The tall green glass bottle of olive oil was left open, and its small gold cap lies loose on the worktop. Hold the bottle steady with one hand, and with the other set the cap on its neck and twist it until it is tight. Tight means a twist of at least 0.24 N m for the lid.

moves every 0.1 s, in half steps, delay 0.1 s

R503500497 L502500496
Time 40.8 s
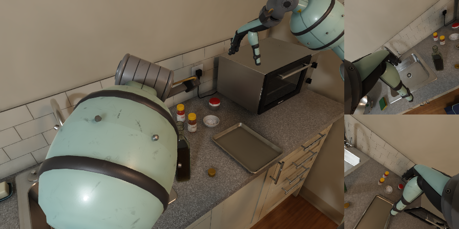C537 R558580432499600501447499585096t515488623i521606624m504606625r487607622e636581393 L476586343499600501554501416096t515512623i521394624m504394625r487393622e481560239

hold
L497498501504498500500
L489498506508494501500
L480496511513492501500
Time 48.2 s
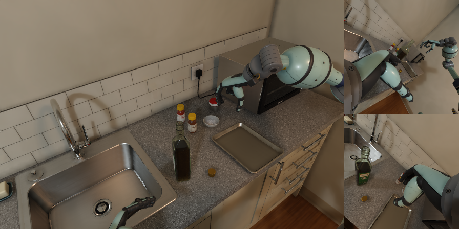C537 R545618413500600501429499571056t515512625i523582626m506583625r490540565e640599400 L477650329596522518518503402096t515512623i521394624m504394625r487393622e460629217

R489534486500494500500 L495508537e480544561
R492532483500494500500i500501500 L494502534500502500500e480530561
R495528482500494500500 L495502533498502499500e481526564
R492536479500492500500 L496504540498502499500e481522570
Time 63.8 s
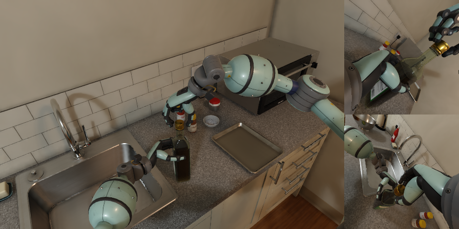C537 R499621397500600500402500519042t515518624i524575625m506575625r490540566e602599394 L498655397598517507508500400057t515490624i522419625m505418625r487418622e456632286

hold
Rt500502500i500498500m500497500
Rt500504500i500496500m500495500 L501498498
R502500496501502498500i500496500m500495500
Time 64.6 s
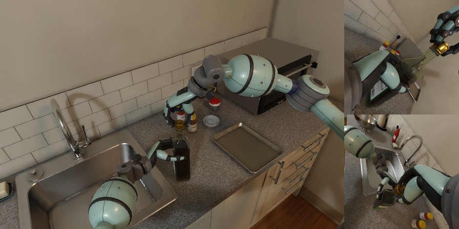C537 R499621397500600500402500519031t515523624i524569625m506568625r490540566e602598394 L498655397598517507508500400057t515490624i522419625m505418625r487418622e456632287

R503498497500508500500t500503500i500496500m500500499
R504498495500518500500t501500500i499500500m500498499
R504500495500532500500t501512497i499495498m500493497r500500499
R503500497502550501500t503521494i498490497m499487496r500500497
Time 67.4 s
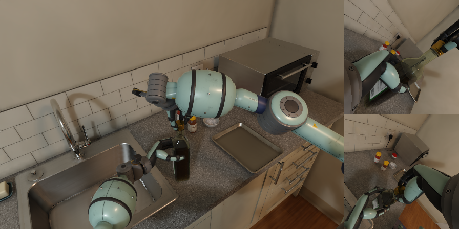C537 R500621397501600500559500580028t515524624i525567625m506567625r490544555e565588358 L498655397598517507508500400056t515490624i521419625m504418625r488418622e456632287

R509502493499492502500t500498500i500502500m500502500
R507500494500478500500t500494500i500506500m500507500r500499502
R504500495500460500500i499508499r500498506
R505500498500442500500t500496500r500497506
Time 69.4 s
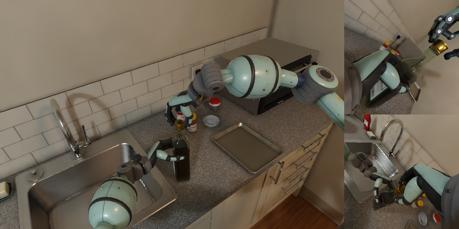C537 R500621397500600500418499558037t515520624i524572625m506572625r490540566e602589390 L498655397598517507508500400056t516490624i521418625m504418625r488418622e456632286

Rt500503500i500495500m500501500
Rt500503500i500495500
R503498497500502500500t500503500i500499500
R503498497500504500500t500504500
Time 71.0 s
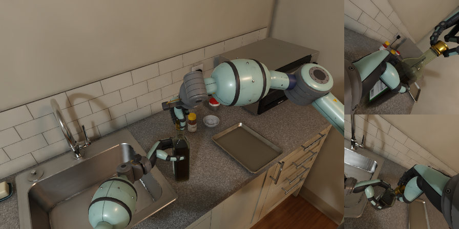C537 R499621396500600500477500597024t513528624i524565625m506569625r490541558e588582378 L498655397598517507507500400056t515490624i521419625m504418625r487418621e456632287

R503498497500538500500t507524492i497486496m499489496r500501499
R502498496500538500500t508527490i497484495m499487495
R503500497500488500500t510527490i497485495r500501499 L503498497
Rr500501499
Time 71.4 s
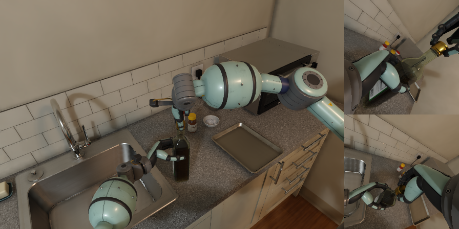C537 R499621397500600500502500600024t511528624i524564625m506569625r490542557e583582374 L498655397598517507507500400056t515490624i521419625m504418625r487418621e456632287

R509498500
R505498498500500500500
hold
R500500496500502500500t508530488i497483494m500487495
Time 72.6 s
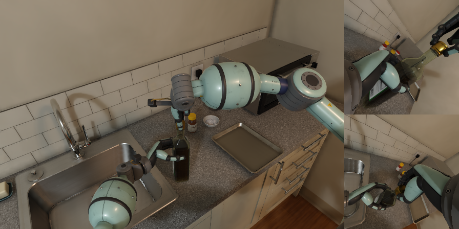C537 R499621397500600500503500600024t512528624i524565625m506568625r490543556e583582374 L498655397598517507507500400056t515490624i521419625m504418625r487418621e456632287

R504500495500508500500
R503500497500500500500 L504498495500500500500
hold
Rt513530488 L503498497
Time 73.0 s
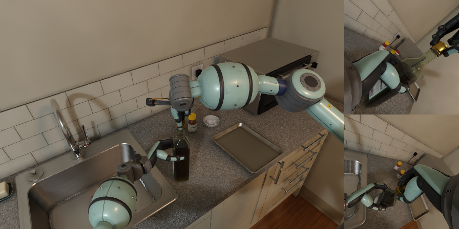C537 R499621396500600500507500600024t512528624i524565625m506568625r490543556e582582373 L498655397598517506506500400056t515490624i521418625m504418625r487418621e456632287

Lt501480497
hold
Rt511527490i497484495m500487495 Lt501482498i500510499m500506499
R503498497500494500500t505513497i499493498m500494498 Lt500492500i500504500m500503500r500501500
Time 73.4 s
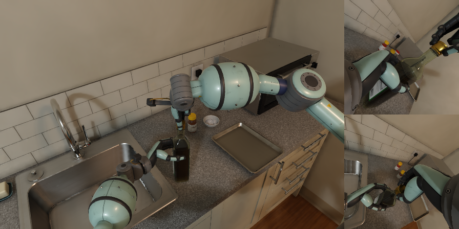C537 R500621397499600500506500600024t513528624i524565625m506568625r490543556e582582373 L498655397598517506506500400056t515490624i521418625m504418625r487418621e456632287

R503498497500482500500t499500500i500501500m499500500 Lt500500501i500499500m500499500r500499500
R505500498500478500500m500501500 L503496497t500501500
R505500498500480500500t500500499m500501500 L503496497501498503500i500499500m500499500r500499500
R502500494500484500500t500500499i500501500m500501500 Lt500500499i500499500m500499500r500499500
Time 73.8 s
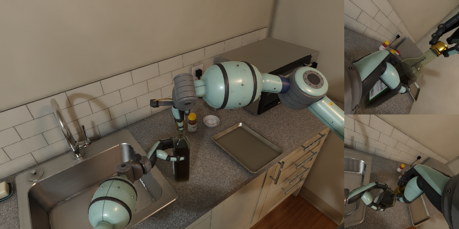C537 R500621397500600500496500600027t513526624i524566626m505569625r490543556e585582376 L498655397598517506506500400060t515492624i521417625m504417625r487417621e456632287

R502498496500490500500t500499500i500502500m500502500 Lt500501500i500498500m500498500r500498500
R503490497t500494500i500506500m500506500r500499502 L497496497t500505500i500495500m500494500r500494500
R505480498t501490500i499510499m501509500r500499505 L491496496t500509500i500492500m500492500r500491500
R508468497499496502500t502487500i499511500m501511500r500497506 L485496495t500509500i500490500m500490500r500489500
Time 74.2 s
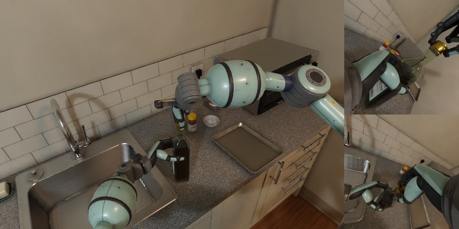C537 R500621397500600500487500599032t513524624i524569626m505572625r490543556e587582377 L498655397598518507507500400064t515494624i521415625m504415625r487415621e456631286

R512464497500490500500t502489500i500511500m501511500r500498506 L480496496t500510500i500489500m500489500r500489500
R520462498500482500500t501494500i500507500m500507500r500499505 L472494494t500508500m500490499r500490500
R527462499500476500500m500503500r500500504 L466494494i500494500m500494500
R534466502500472500500m500499500 L459494493m500497500
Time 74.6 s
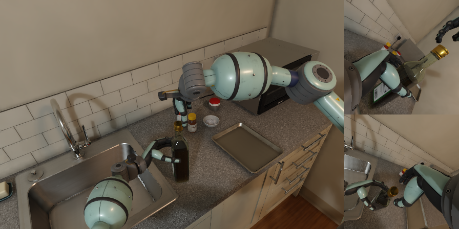C537 R502613397500600500480499598058t515511624i524582625m506585625r490540563e591579377 L493654396598518507507500400089t515506624i521402625m504402625r487401621e456631286

R539472501500470500500m500498500 L453494493
R545474502498470499500 L449494493
R552476501498470499500t500500501 L449494493
R554482502500474500500 L449494491
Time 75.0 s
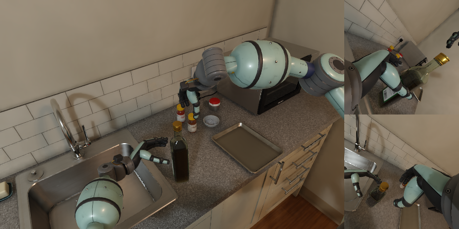C537 R510607398500600500459499591058t515510624i524583625m506584625r490540566e602577383 L482653395598518507507500400094t515508624i521399626m504399625r487398621e456631287

R549488502500478500500 L451494492
R540492502498482499500 L457494492
R530494500498488499500 L471494492
R518496499500494500500 L483496493
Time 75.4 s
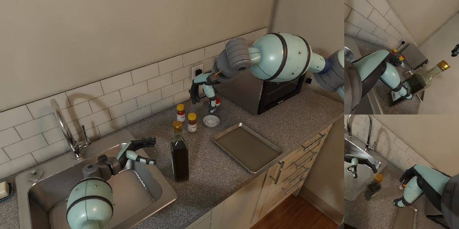C537 R521604399500600500443500582058t515510625i524583625m506583625r490540566e616578389 L470652395598518507507500400094t515508624i521399626m504399625r487398621e458631291

hold
hold
L507498494
hold
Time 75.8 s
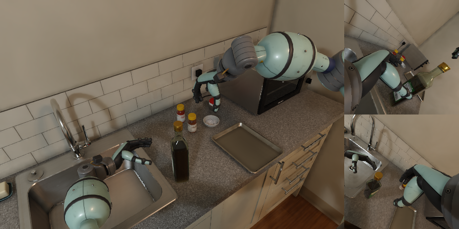C537 R522604399500600501441499581058t515510625i524583625m506583625r490540566e617578389 L468652395598518507507500400094t515508624i521399626m504399625r487398621e458631292

hold
hold
hold
hold
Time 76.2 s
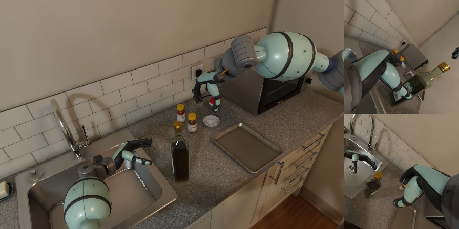C537 R522604399500600500442499581058t515510625i524583625m506583625r490540566e617578389 L469652394598518507507500400094t515508624i521399626m504399625r487398621e458631291

hold
hold
hold
hold
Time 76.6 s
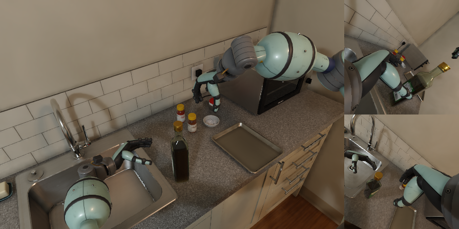C537 R522604399500600500442499581058t515510625i524583625m506583625r490540566e617578389 L469652394598518507507500400094t515508624i521399626m504399625r487398621e458631291

hold
hold
hold
hold
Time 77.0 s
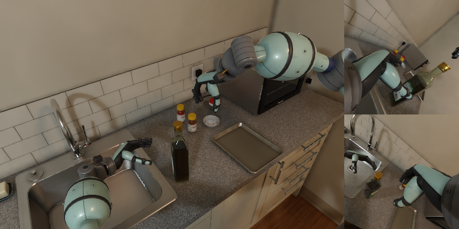C537 R522604399500600500442499581058t515510625i524583625m506583625r490540566e617578389 L469652394598518507507500400094t515508624i521399626m504399625r487398621e458631291

hold
hold
hold
hold
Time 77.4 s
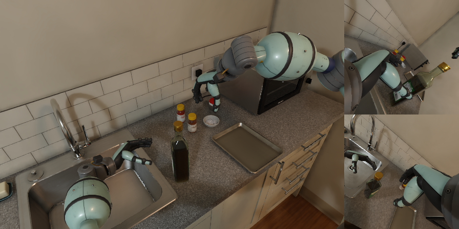C537 R522604399500600500442499581058t515510625i524583625m506583625r490540566e617578389 L469652394598518507507500400094t515508624i521399626m504399625r487398621e458631291

done
